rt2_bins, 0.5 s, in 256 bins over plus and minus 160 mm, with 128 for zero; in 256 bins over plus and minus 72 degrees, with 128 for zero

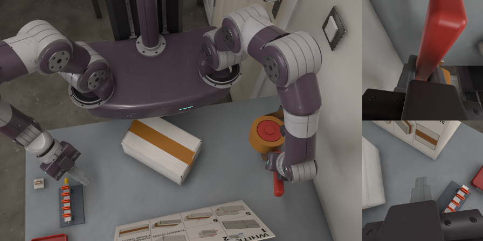R 288 -253 187, 46 47 -76, 71 -70 0, 0. L 330 307 206, -37 11 -92, -28 -96 0, 26. Base. Camera 609 -41 1205, -41 9 -91, 18 98 1

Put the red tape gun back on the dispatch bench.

0 130 128 128 128 128 128 255 154 171 62 128 128 158 254 128 128 128
